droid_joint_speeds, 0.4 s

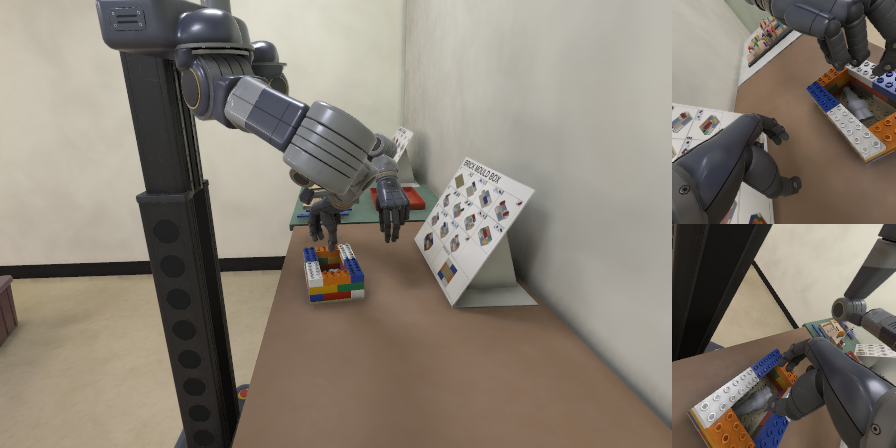R joints 45 73 -120 113 103 -43 -70, 240 -25 121, -2 15 -99, -54 83 13, 47, tips 15 15 125, 24 78 126, 6 78 126, -10 40 66, -21 39 60. L joints 51 34 -80 100 60 -77 -45, 402 60 107, 0 0 -100, -17 99 0, 59, tips 15 -10 124, 24 -83 125, 7 -84 125, -10 -40 66, -22 -39 59. Torso joints 638. Base. Camera 293 -917 465, -2 95 -32, 100 1 -3

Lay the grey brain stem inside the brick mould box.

[0.41, 0.28, 0.04, 0.45, 0.12, -0.10, -0.01, 0.51, 0.000, 0.000, 0.000, 0.000, 0.000, 0.000, 0.000, 0.000, 0.000, 0.000, 0.000, 0.000, 0.000, 0.000, 0.000, 0.00, 0.00, 0.00, -0.01, 0.01, 0.00, -0.01, 0.39, 0.000, 0.000, 0.000, 0.000, 0.000, 0.000, 0.000, 0.000, 0.000, 0.000, 0.000, 0.000, 0.000, 0.000, 0.000, 0.001, 0.000, 0.000, 0.000]
